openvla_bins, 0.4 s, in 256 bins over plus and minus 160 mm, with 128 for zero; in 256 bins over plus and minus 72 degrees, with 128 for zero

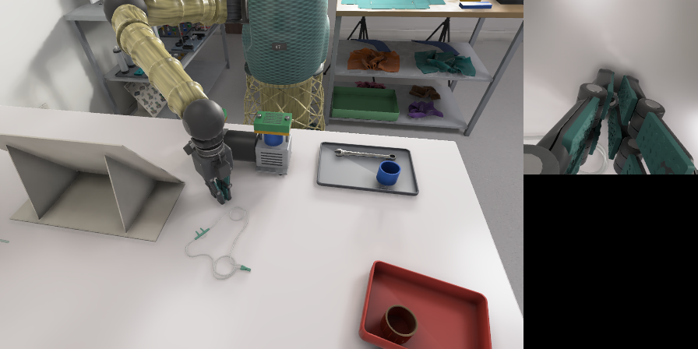R -109 48 788, 5 71 70, 76 -48 43, 8. Base. Camera 603, -5 -70 -71

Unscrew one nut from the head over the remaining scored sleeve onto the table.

128 128 127 128 129 129 51 128 128 128
